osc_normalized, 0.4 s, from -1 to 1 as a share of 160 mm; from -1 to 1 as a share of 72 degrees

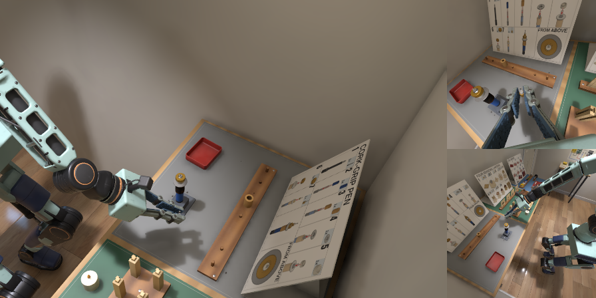R 643 18 121, 64 37 -68, 50 -87 0, 12. Base. Camera 828 -483 963, -12 66 -74, 95 29 11

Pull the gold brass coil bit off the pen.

[0.039, -0.111, -0.449, 0.006, 0.003, -0.054, 0.90, 0.000, 0.000, 0.000]
